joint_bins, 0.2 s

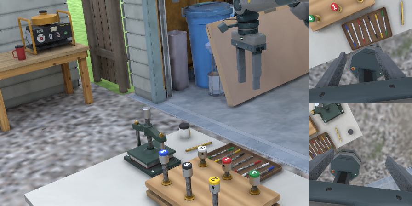R joints 136 9 -130 41 -39 107 -156, 681 -169 1355, 0 0 -100, 0 -100 0, 128. L joints 139 41 -125 121 121 -74 85, 479 219 1108, 0 0 -100, 36 -93 0, 72. Torso joints 682. Camera 771 1541 1580, 2 -93 -36, -100 2 -10

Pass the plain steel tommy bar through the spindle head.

128 128 128 129 128 127 128 255 111 121 128 135 109 142 159 134 129
